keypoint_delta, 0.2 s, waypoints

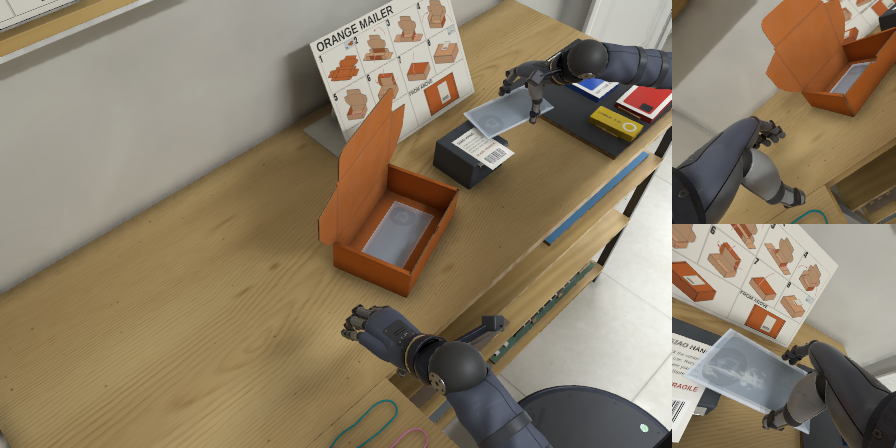R 409 892 1107, -5 100 6, -46 -7 89, 87, tips 14 -3 125, 24 99 126, 6 99 125, -10 43 56, -22 41 51. L 72 890 497, -15 97 20, 60 25 -76, 84, tips 15 3 124, 21 -96 125, 4 -96 125, -13 -97 122, -28 -96 107. Base. Camera 1855, 0 76 65, 100 0 0

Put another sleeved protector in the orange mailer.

R461500465501500520489501478t500520501i499492502m500488501r500500500l500500500 L500500500503502496497499503t500500500i500501501m500501500r500500500l500498499 B500500500
